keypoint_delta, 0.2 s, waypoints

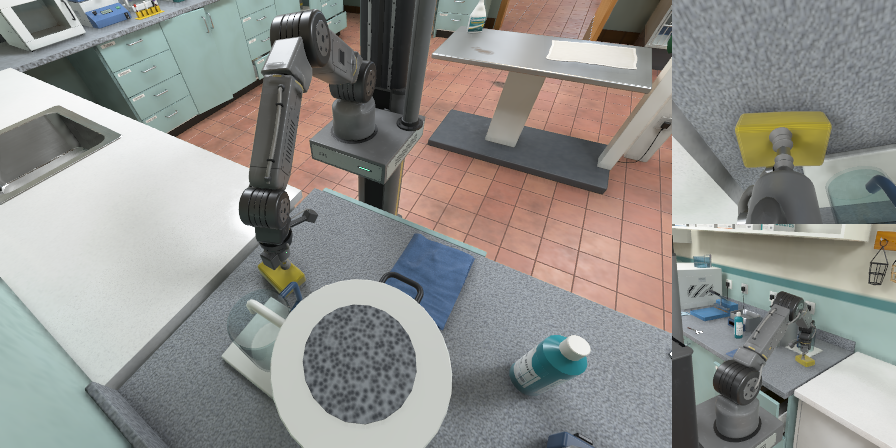R -153 581 375, 0 100 0, 84 0 -54, 40. Base. Camera 1505, -5 76 65, 100 7 0

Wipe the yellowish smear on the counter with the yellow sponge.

R500495501501500500501500500 B500500500
